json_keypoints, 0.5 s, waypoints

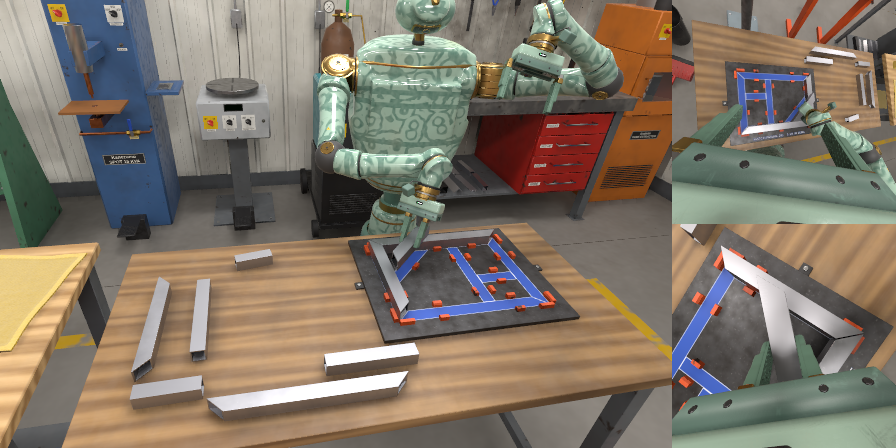R 493 -33 96, 36 -24 -90, -56 -83 0, 32. L 407 211 456, 51 -26 -82, -10 -97 24, 110. Base. Camera 1425 -250 739, -84 1 -54, 0 100 3
{"right": {"points": [449.6, -4.0, 203.8, 507.9, -11.9, 96.0, 479.0, -54.8, 96.0]}, "left": {"points": [345.9, 242.2, 554.1, 400.2, 148.5, 471.1, 413.7, 274.0, 440.0]}, "base": [0.0, 0.0, 0.000]}

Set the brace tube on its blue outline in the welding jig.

{"right": {"points": [448.8, -5.8, 204.0, 498.7, -26.1, 96.3, 487.3, -43.5, 96.3]}, "left": {"points": [346.7, 240.6, 554.4, 400.5, 146.6, 471.4, 414.1, 272.1, 440.0]}, "base": [-1.2, 13.0, -0.020]}
